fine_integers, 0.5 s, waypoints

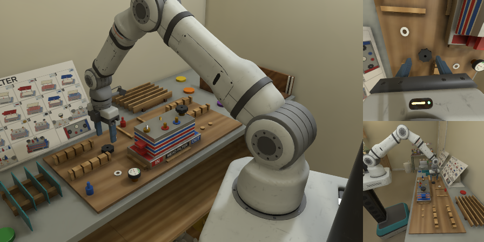R 646 -213 82, 0 -1 -100, -96 27 0, 64. Base. Camera 55 580 703, 31 -81 -50, -93 -36 1
64590,-21349,8176,18947,-24972,24,6392,0,0,0

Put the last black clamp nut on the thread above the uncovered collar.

64230,-20682,3068,19446,-24605,27,6392,6,0,0
